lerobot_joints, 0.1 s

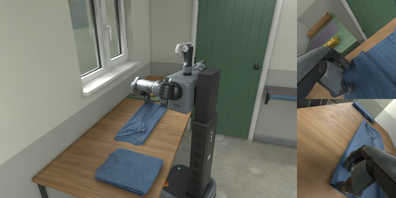R joints 36 89 -58 122 119 -57 -81, 384 -252 21, -1 0 -100, -28 96 0, 36, tips 17 20 124, 26 73 124, 6 73 125, -15 73 121. L joints 91 8 -120 49 -18 26 124, 577 -198 20, 0 0 -100, -28 96 0, 36, tips 17 -20 123, 26 -73 125, 6 -73 125, -15 -73 121. Torso joints 632. Base. Camera -579 1266 895, 56 -72 -41, -80 -60 -3
{"right_j1.pos": 36.4, "right_j2.pos": 89.3, "right_j3.pos": -58.1, "right_j4.pos": 122.1, "right_j5.pos": 118.9, "right_j6.pos": -57.1, "right_j7.pos": -80.9, "right_grip.pos": 38, "right_thumb_x.pos": 16.9, "right_thumb_y.pos": 20.4, "right_thumb_z.pos": 123.5, "right_index_x.pos": 25.9, "right_index_y.pos": 73.2, "right_index_z.pos": 124.4, "right_middle_x.pos": 5.6, "right_middle_y.pos": 72.7, "right_middle_z.pos": 124.7, "right_ring_x.pos": -14.9, "right_ring_y.pos": 73.2, "right_ring_z.pos": 121.0, "left_j1.pos": 90.9, "left_j2.pos": 8.1, "left_j3.pos": -120.0, "left_j4.pos": 48.7, "left_j5.pos": -18.3, "left_j6.pos": 26.0, "left_j7.pos": 123.6, "left_grip.pos": 38, "left_thumb_x.pos": 17.0, "left_thumb_y.pos": -20.1, "left_thumb_z.pos": 123.5, "left_index_x.pos": 25.9, "left_index_y.pos": -72.9, "left_index_z.pos": 124.8, "left_middle_x.pos": 5.6, "left_middle_y.pos": -73.2, "left_middle_z.pos": 124.5, "left_ring_x.pos": -14.9, "left_ring_y.pos": -72.8, "left_ring_z.pos": 120.7, "t1.pos": 631.9, "forward.pos": 0.0, "left.pos": 0.0, "turn_left.pos": 0.0}

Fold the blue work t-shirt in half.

{"right_j1.pos": 36.4, "right_j2.pos": 88.8, "right_j3.pos": -58.2, "right_j4.pos": 121.9, "right_j5.pos": 118.6, "right_j6.pos": -57.0, "right_j7.pos": -80.7, "right_grip.pos": 28, "right_thumb_x.pos": 16.9, "right_thumb_y.pos": 25.3, "right_thumb_z.pos": 123.5, "right_index_x.pos": 25.9, "right_index_y.pos": 69.3, "right_index_z.pos": 124.3, "right_middle_x.pos": 5.6, "right_middle_y.pos": 67.6, "right_middle_z.pos": 124.7, "right_ring_x.pos": -14.9, "right_ring_y.pos": 68.2, "right_ring_z.pos": 121.0, "left_j1.pos": 90.7, "left_j2.pos": 8.2, "left_j3.pos": -120.2, "left_j4.pos": 48.8, "left_j5.pos": -18.4, "left_j6.pos": 26.0, "left_j7.pos": 123.5, "left_grip.pos": 28, "left_thumb_x.pos": 17.0, "left_thumb_y.pos": -25.1, "left_thumb_z.pos": 123.5, "left_index_x.pos": 25.9, "left_index_y.pos": -67.9, "left_index_z.pos": 124.8, "left_middle_x.pos": 5.6, "left_middle_y.pos": -68.3, "left_middle_z.pos": 124.5, "left_ring_x.pos": -14.9, "left_ring_y.pos": -68.7, "left_ring_z.pos": 120.7, "t1.pos": 631.7, "forward.pos": 0.0, "left.pos": 0.0, "turn_left.pos": 0.0}
